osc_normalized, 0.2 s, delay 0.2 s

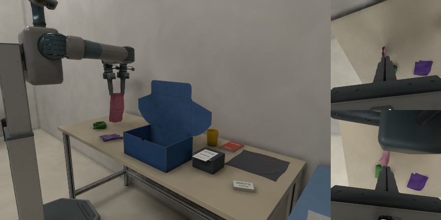R 536 167 261, 7 0 -100, 0 -100 0, 2. L 634 166 260, -7 0 -100, 0 -100 0, 3. Base. Camera -204 -1446 528, 61 76 -23, 78 -62 0

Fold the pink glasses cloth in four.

[0.011, 0.015, -0.074, -0.002, -0.003, 0.016, 0.99, -0.002, 0.023, -0.074, -0.009, -0.006, 0.000, 0.98, 0.000, 0.000, 0.000]
